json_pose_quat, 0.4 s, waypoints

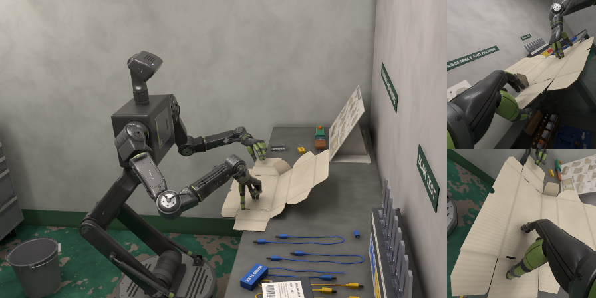R 482 -134 22, 9 -14 -99, 29 95 -11, 96, tips 15 -12 123, 24 105 125, 6 105 124, -10 40 66, -21 39 60. L 474 258 26, 44 -55 -71, -45 55 -70, 47, tips 16 -15 124, 24 -77 125, 6 -77 125, -10 -40 66, -21 -39 59. Base. Camera 781 -1768 992, -21 89 -40, 98 20 -7
{"right": {"position": [0.482, -0.134, 0.022], "rotation": [0.055, 0.142, 0.986, -0.063], "gripper": 0.096, "thumb": [0.015, -0.012, 0.123], "index": [0.024, 0.105, 0.125], "middle": [0.006, 0.105, 0.124], "ring": [-0.010, 0.040, 0.066], "little": [-0.021, 0.039, 0.060]}, "left": {"position": [0.474, 0.258, 0.026], "rotation": [0.123, -0.311, 0.871, -0.360], "gripper": 0.047, "thumb": [0.016, -0.015, 0.124], "index": [0.024, -0.077, 0.125], "middle": [0.006, -0.077, 0.125], "ring": [-0.010, -0.040, 0.066], "little": [-0.021, -0.039, 0.059]}, "base": [0.000, 0.000, 0.000]}

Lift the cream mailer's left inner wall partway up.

{"right": {"position": [0.479, -0.137, 0.003], "rotation": [0.043, 0.143, 0.984, -0.098], "index": [0.023, 0.107, 0.124], "middle": [0.007, 0.108, 0.127]}, "left": {"position": [0.484, 0.237, 0.093], "rotation": [0.124, -0.312, 0.871, -0.360], "gripper": 0.046, "thumb": [0.014, -0.017, 0.125]}}
